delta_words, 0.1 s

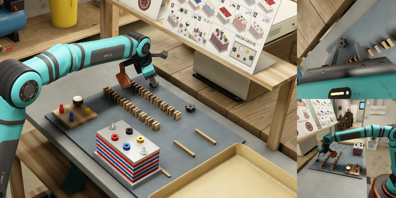R 70 1070 1718, 31 88 36, 29 28 -92, 52. Base. Camera 1146, 3 56 83, 100 -5 0

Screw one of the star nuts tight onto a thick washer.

R right 4 down 15 away 31 tipnear 1 ccw 8 tipright 4 B500500500
